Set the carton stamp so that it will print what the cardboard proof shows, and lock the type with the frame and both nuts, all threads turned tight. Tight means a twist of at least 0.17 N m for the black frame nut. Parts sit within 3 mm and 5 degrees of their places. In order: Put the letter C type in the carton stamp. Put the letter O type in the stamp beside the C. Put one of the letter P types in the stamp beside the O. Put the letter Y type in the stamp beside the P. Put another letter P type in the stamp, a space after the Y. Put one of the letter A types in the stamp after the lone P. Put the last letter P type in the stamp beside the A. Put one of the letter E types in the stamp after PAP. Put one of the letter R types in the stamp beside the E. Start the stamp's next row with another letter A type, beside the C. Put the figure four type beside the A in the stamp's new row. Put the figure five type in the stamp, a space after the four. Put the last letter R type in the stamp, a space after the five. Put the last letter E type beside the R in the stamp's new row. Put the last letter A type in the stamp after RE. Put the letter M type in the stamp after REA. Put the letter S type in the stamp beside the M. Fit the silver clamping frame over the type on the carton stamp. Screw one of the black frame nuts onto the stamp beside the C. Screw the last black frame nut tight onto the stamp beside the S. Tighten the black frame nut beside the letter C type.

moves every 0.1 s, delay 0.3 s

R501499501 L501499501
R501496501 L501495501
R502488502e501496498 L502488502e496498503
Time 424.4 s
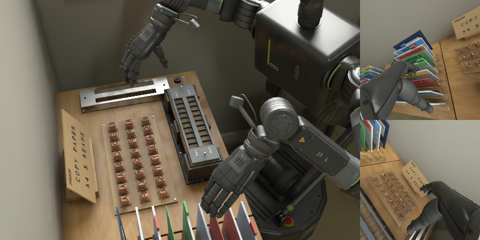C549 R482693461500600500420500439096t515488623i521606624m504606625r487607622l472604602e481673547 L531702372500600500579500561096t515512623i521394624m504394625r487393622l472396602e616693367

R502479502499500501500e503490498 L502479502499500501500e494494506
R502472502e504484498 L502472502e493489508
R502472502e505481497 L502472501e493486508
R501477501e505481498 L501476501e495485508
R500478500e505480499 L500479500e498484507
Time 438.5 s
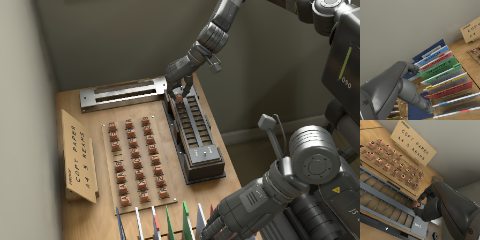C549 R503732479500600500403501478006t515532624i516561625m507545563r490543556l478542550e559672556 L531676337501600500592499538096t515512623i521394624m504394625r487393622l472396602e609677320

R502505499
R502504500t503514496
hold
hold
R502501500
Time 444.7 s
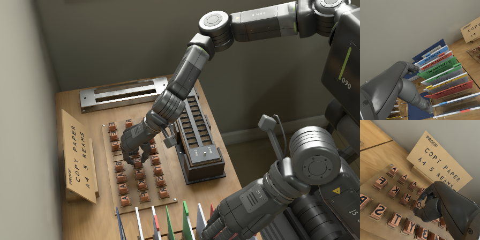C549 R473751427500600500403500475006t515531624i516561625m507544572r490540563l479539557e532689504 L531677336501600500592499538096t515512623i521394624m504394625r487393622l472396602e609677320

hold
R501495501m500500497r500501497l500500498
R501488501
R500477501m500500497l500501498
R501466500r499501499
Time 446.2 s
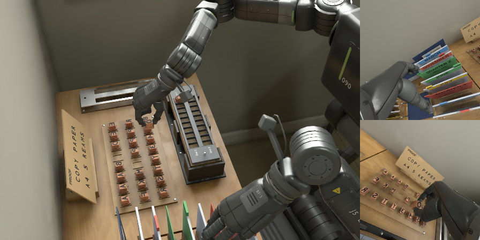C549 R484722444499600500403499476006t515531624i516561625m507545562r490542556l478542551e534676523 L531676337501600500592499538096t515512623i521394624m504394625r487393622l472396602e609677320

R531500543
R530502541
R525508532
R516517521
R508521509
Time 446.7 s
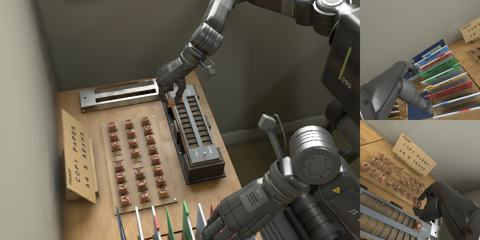C549 R499723466500600500403500477006t515531624i516561625m507545562r490542556l478542551e548673545 L531676337501600500592499538096t515512623i521394624m504394625r487393622l472396602e609677320

R503519503
R501512500
hold
hold
hold
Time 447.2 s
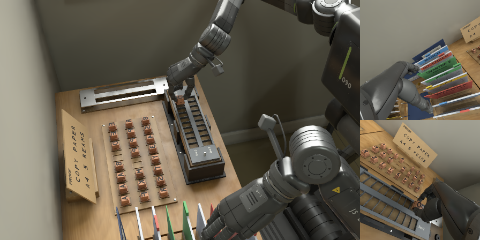C549 R504731474500600500403500477006t515531624i516561625m507545562r490542556l478542551e557673554 L531677337501600500592499538096t515512623i521394624m504394625r487393622l472396602e609677320

R501499500
R501500500
R501502500500499500500
R501503500
R501504500
R501505500
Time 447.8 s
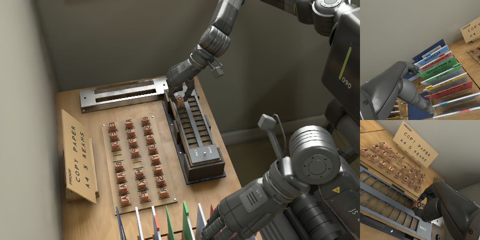C549 R504732474500600500403500477006t515531624i516561625m507545562r490542556l478542551e557673554 L531676337501600500592499538096t515512623i521394624m504394625r487393622l472396602e609677320

R501505500
R501503500
R502501500
R502501500
hold
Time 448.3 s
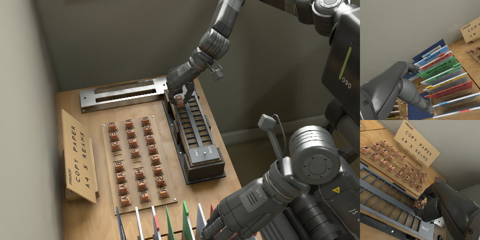C549 R504735474500600500403500476006t515531624i516561625m507545562r490542556l478542551e557674554 L531677337501600500592499538096t515512623i521394624m504394625r487393622l472396602e609677320

hold
Rt501507498i501493498
Rt500499500i500499500
Ri500501500
Rt500499500i500502500
Rt500498500i500502500
Rt500497500i500503500
Rt500497500i500504500
hold
Ri499504500
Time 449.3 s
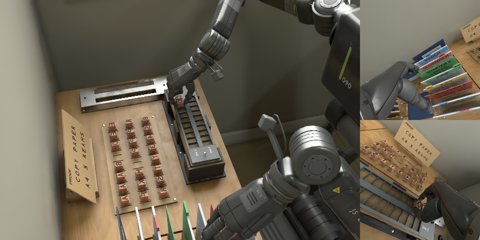C549 R504735474500600500403500476010t515529624i515563625m507545562r490542556l478542551e557674554 L531677337501600500592499538096t515512623i521394624m504394625r487393622l472396602e609677320

hold
hold
hold
R501496500i500499500
R501490500
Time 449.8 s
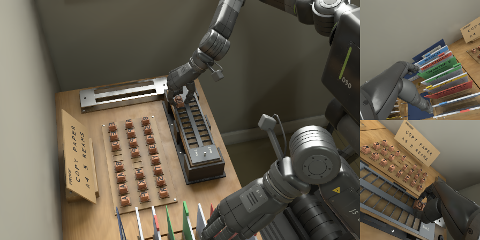C549 R505735474500600500403500476014t515527624i515566625m507545562r490542556l478542551e557674554 L531676337501600500592499538096t515512623i521394624m504394625r487393622l472396602e609677320

R499481499m500499502r500499502l500499501
R495473497m500499506r500500504l500499503
R484475492i500501500m499500507r500499503l501498506
R469486486m499502505r500499506
R458498481m499500505l500500502e473504473
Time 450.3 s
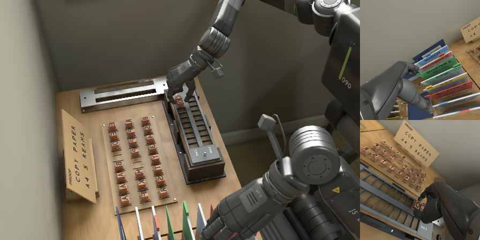C549 R504732474500600500403500476014t515527624i515567625m507545563r490542557l478541551e557673554 L531677337501600500592499538096t515512623i521394624m504394625r487393622l472396602e609677320

R453505480m500499504r500499505l500500502
R453507480m500499504r500500502
R454508480r500500502
R456511481500499501500l501500502
R460518482m500500501
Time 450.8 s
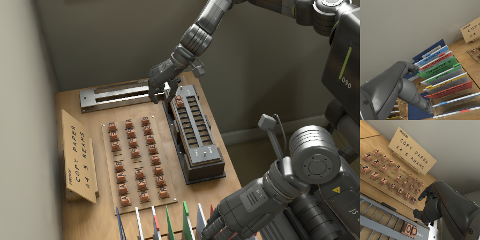C549 R489727467501600500403501476014t515527624i515568625m506544572r490540564l478540557e547674544 L531677337501600500592499538096t515512623i521394624m504394625r487393622l472396602e609677320

R470525486
R481529491
R491527496
R498522499
R501514500
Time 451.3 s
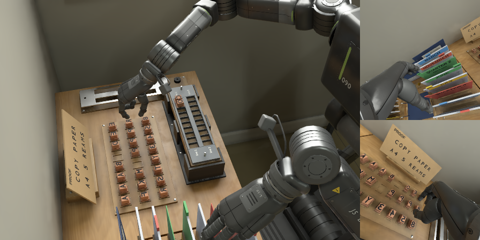C549 R468735458501600500403501475014t515527624i515568625m506543574r490540566l479539559e538679528 L531677337501600500592499538096t515512623i521394624m504394625r487393622l472396602e609677320

hold
hold
R501499500
hold
R501500501
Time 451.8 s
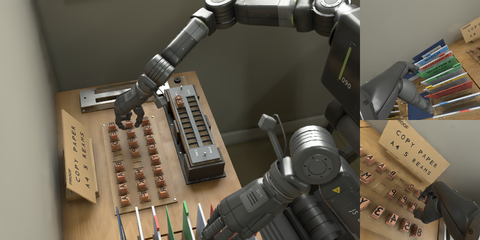C549 R465745457501600500403500475014t515527624i515568625m506543574r490540566l479539559e537683525 L531676337501600500592499538096t515512623i521394624m504394625r487393622l472396602e609677320

R501505500
R500511500500500501500
R500514499
R501512500
R501506500
hold
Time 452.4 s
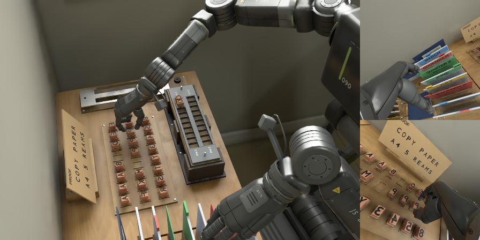C549 R465748457500600500403500475014t515527624i515568625m506543574r490540566l479539559e537684525 L531676337501600500592499538096t515512623i521394624m504394625r487393622l472396602e609677320

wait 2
Rt500504500i500496500
hold
Rt500504500
Rt500503500i500496500
Rt500503500i500496500
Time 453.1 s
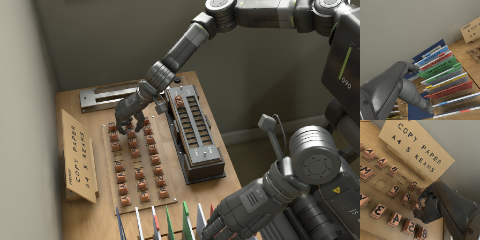C549 R465751457500600500403500475013t515527624i515568625m506543574r490540566l479539559e537686524 L531676337501600500592499538096t515512623i521394624m504394625r487393622l472396602e609677320

Rt500501500i500496500
Rt500504499i500496499
R501499500t501509497i502491497m500500497r500500497l500500498
Rt501514496i502487496
Ri502488496m500500497r500500497l501500497
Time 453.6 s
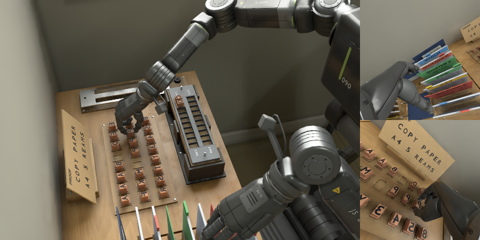C549 R465751457500600500403500475008t515531624i515563626m506543574r490540566l479539559e537686524 L531677337501600500592499538096t515512623i521394624m504394625r487393622l472396602e609677320

Rt501514496i502487496m500500497r500500497
Rm500500497l501501498
Rm500500497r500500497l500500498
hold
R501494500m500500497r500501497l500500498
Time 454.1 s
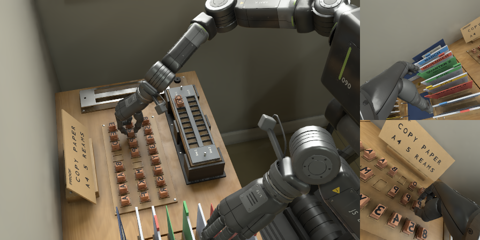C549 R465751457500600500403500475005t515533624i516562625m506544570r490540562l479539556e537686524 L531677337501600500592499538096t515512623i521394624m504394625r487393622l472396602e609677320

R501486500
R501473500m500500497r500501497l500501498
R501461501
R506452502t502513496m500501498r500501498l500501498
R514447505500501500500
R527453508
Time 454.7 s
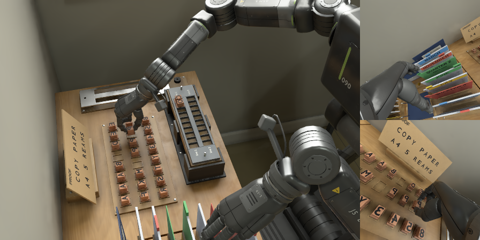C549 R465746457500600500403500475005t515533624i516562625m507544565r490541558l478540553e537684525 L531677337501600500592499538096t515512623i521394624m504394625r487393622l472396602e609677320

R541466512m500501499r500502499l500501500
R551481515500501499500
R556491516
R557498517501501499500
R556501516
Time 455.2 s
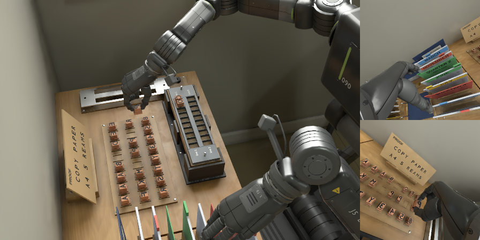C549 R475724460499600500403499476006t515533624i516562625m507545563r490542556l478541551e540675534 L531677337501600500592499538096t515512623i521394624m504394625r487393622l472396602e609677320

R547507513
R534517508
R520523504
R508521501
R502514500
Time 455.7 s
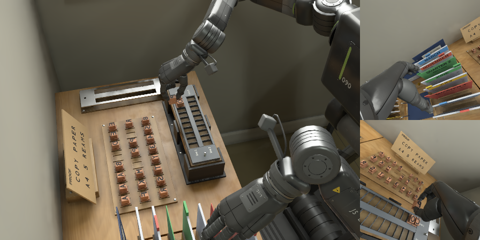C549 R501723468499600500403499477006t515533624i516562625m507545563r490543556l478542551e551673549 L531676337501600500592499538096t515512623i521394624m504394625r487393622l472396602e609677320

R501507500
hold
hold
hold
hold
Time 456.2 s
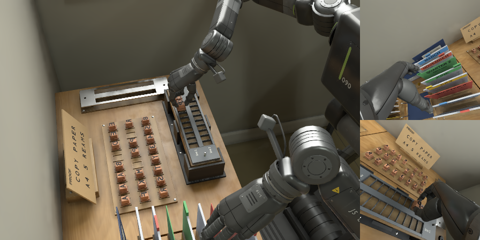C549 R506732469500600500403500477006t515533624i516562625m507545563r490543556l478542551e553675550 L531677337501600500592499538096t515512623i521394624m504394625r487393622l472396602e609677320

R501500499
R501502499
R502503500
R502504500
R501504500
R501504500
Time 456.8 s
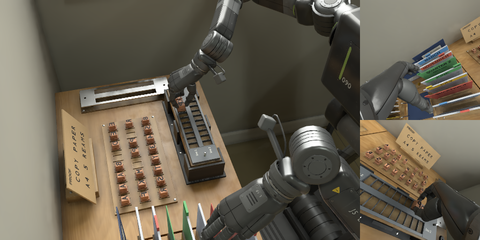C549 R506733469500600500403500477006t515533624i516562625m507545563r490543556l478542551e553675550 L531677337501600500592499538096t515512623i521394624m504394625r487393622l472396602e609677320

R501503500
R502502500
R502501500
Re499497499
hold
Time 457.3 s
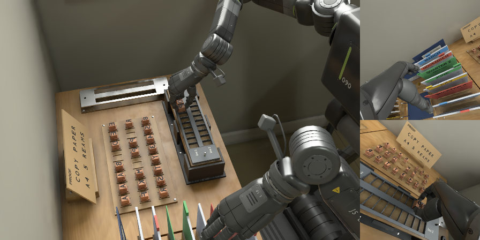C549 R506735469500600500403500477006t515533624i516562625m507545563r490543556l478542551e553676550 L531677337501600500592499538096t515512623i521394624m504394625r487393622l472396602e609677320

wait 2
Rt501507498i501493498
Rt500499500i500499500
Ri500501500
R501500500t500499500i500502500
Rt500498500i500502500
Rt500497500i500502500
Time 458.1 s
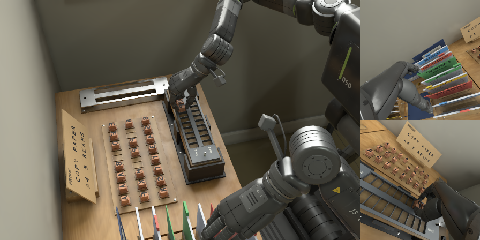C549 R506735469500600500403500477008t515531624i516563625m507545563r490543556l478542551e553675550 L531677337501600500592499538096t515512623i521394624m504394625r487393622l472396602e609677320

Rt500497500i500503500
Ri500503500
Ri500503500
hold
Ri500501500m500499502r500499502l500499501
Rt500499500i500499500m500499503
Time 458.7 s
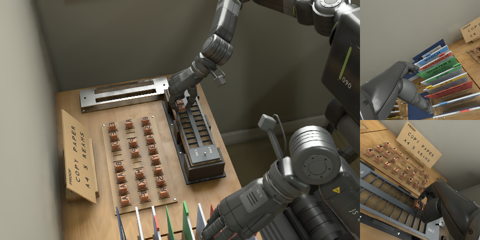C549 R506735469500600500403500477013t515528624i516566625m507545563r490543556l478542551e553675550 L531676337501600500592499538096t515512623i521394624m504394625r487393622l472396602e609677320

R501496500l500500501
R501490500l501500501
R499481498m500500503r500498503l501499502
R498473494i499500500m500499505r500498504l500499503
R492475483m500500503r500497504l501497504
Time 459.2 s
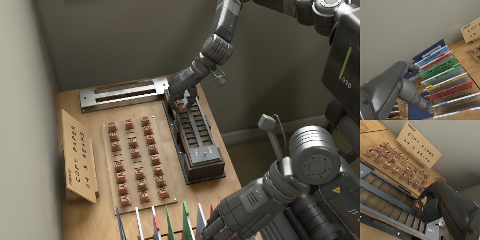C549 R506735469500600500403500477014t515527624i516567625m507544565r490542558l478541552e553675550 L531677337501600500592499538096t515512623i521394624m504394625r487393622l472396602e609677320

R485486469t500499500m500500502r500498503
R478498458m500500502r500500502l501499503
R476505454r500500502
R476508454500499501500m500500502
R476508455499499501500m500500502r500500502l500500501
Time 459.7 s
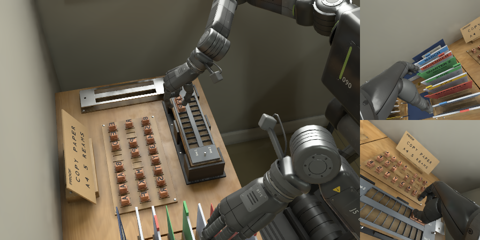C549 R501726461500600500403500477014t515526624i515567625m507544570r490539563l479538557e548674545 L531676337500600500592500538096t515512623i521394624m504394625r487393622l472396602e609677320

R478511458499499501500m500500502l500500501
R480517462m499500502
R485524470500499500500r500501501
R491528481m500500501
R496527492
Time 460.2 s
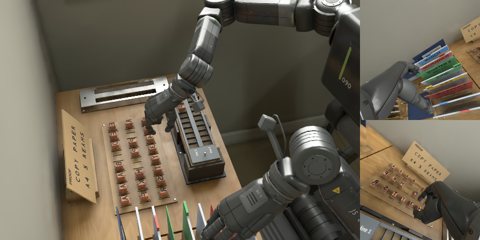C549 R489731438500600500403500476014t515526624i515567625m507543573r490539565l479539559e535680523 L531677337501600500592499538096t515512623i521394624m504394625r487393622l472396602e609677320

R499522498l500500501
R501514500499500501500
R501506500
hold
R501499501
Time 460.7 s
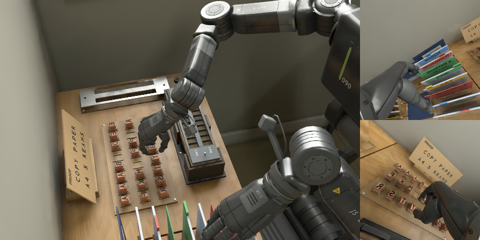C549 R486744431500600500403500475014t515526624i515567625m507543574r491540566l479539560e533686513 L531677336501600500592499538096t515512623i521394624m504394625r487393622l472396602e609677320

hold
R501500501
R501506501
R501512501
R502514501
R501512500
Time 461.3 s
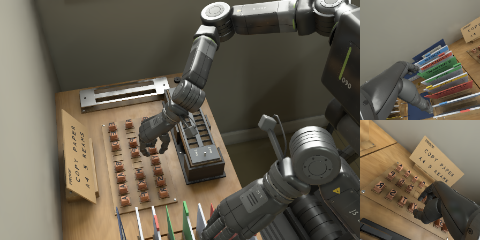C549 R486745431500600499403500475014t515526624i515567625m507543574r491540566l479539560e534687513 L531677336501600500592499538096t515512623i521394624m504394625r487393622l472396602e609677320

R501507500
hold
hold
hold
Rt500504500i500496500
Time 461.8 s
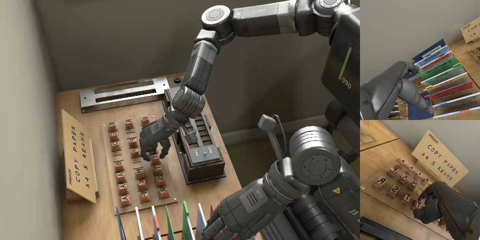C549 R486751431500600500403500475014t515526624i515567625m507543574r491540566l479539560e534689512 L531677336501600500592499538096t515512623i521394624m504394625r487393622l472396602e609677320

hold
Ri500495500
Rt500503500i500495500
Rt500503500i501495500
Rt500501500i500498499
Rt501507498i501493497m500500499r500500498l500501498
Rt501512496i502488496m500500497r500500497l501500497
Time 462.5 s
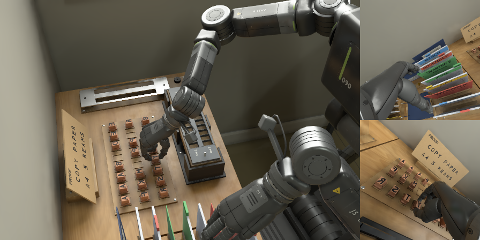C549 R486751431500600500403500475009t515530624i515563626m507543574r491540566l479539560e534689512 L531677336501600500592499538096t515512623i521394624m504394625r487393622l472396602e609677320

Rt501514496i502488496l501501497
Ri502487496m500500497r500500497l501501497
Rm500500497r499500497
Rm500500497l500500498
R501495500m500500497r500500497l500500498
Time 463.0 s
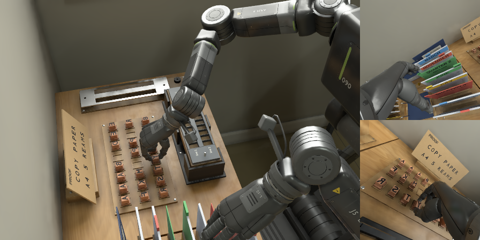C549 R486751431500600500403500475006t515531624i516561625m507543572r491540563l479539557e534689512 L531677336501600500592499538096t515512623i521394624m504394625r487393622l472396602e609677320

R501487500
R501475501m500500497r500501497l500501498
R501463501
R503454504501500500500m500500497r500501498l500501498
R506449510
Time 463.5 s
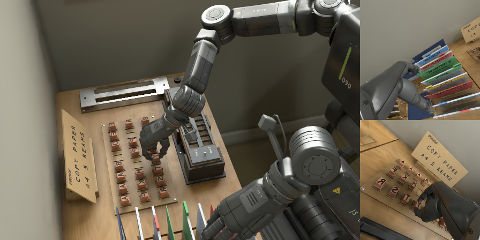C549 R486749431500600500403500475006t515531624i516561625m507544567r490540559l479540554e534689513 L531677336501600500592499538096t515512623i521394624m504394625r487393622l472396602e609677320

R513453521500501500500
R522464533t502513496i502488496m500501499r499501499l500501499
R528478542
R531490547500501499500
R531498547
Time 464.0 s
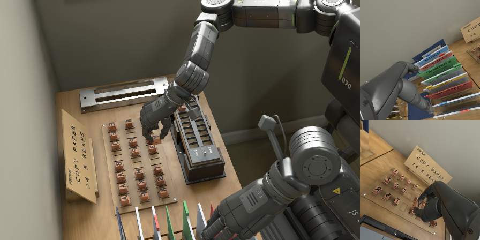C549 R488728435499600500403499476006t515531624i516561625m507544564r490541557l478541552e533679518 L531677336501600500592499538096t515512623i521394624m504394625r487393622l472396602e609677320

R530501545
R526507537
R518516525
R510522512
R504520504
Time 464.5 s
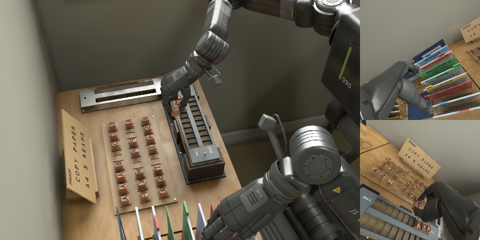C549 R502723457500600500403500477007t515531624i516561625m507545563r490542556l478542551e545675541 L531676337501600500592499538096t515512623i521394624m504394625r487393622l472396602e609677320

R502513500
R501506500
hold
hold
R501500500
